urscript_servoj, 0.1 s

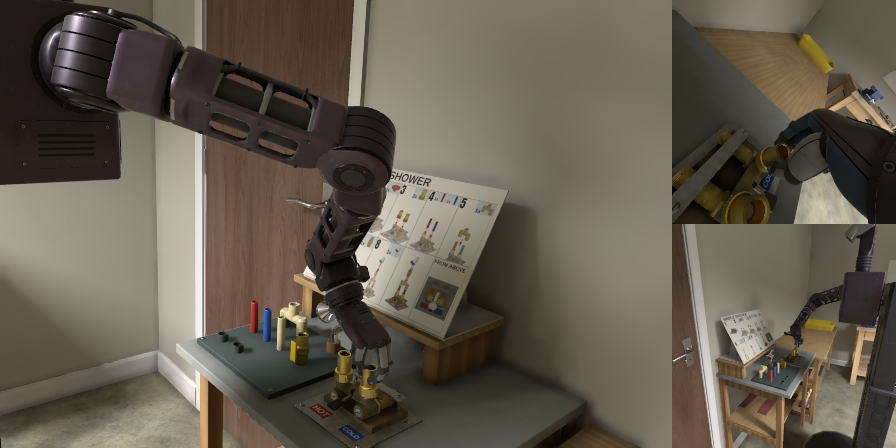R joints 75 34 -127 92 56 -81 163, 434 -255 81, 0 -1 -100, 7 -100 1, 16, tips 14 24 104, 20 54 106, 5 51 105, -8 36 47, -18 34 43. Torso joints 834. Base. Camera -124 -842 513, 61 76 -23, 79 -62 6
servoj([1.3119, 0.6008, -2.2241, 1.6053, 0.9749, -1.4140, 2.8367])
rq_move(203)
set_thumb([0.014, 0.024, 0.104])
set_index([0.020, 0.054, 0.106])
set_middle([0.005, 0.051, 0.105])
set_ring([-0.008, 0.036, 0.047])
set_little([-0.018, 0.034, 0.043])
set_torso([0.834])
set_base([0.000, 0.000, 0.0000])

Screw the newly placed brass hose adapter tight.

servoj([1.3147, 0.5669, -2.2159, 1.5320, 1.0990, -1.4280, 2.8926])
rq_move(250)
set_thumb([0.016, 0.040, 0.099])
set_index([0.018, 0.042, 0.102])
set_middle([0.005, 0.044, 0.101])
set_ring([-0.008, 0.035, 0.048])
set_little([-0.018, 0.035, 0.043])
set_base([0.000, 0.000, 0.0001])
